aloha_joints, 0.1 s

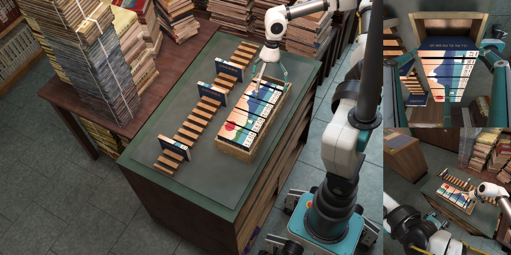R joints 116 78 -119 114 -73 69 60, 434 -251 129, 0 34 -94, -87 47 17, 150, tips 0 -85 199, 76 46 199, -60 35 202. Torso joints 274. Base. Camera -18 717 1397, 40 -42 -81, -84 -52 -15
[2.030, 1.360, -2.072, 1.986, -1.269, 1.212, 1.053, 0.86, 0.000, -0.085, 0.199, 0.076, 0.046, 0.199, -0.060, 0.035, 0.202, 0.274, 0.000, 0.000, 0.000]

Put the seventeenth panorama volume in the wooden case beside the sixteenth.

[2.064, 1.353, -2.121, 1.994, -1.280, 1.192, 1.054, 0.77, 0.000, -0.076, 0.201, 0.066, 0.033, 0.202, -0.059, 0.035, 0.202, 0.274, 0.000, 0.000, 0.000]
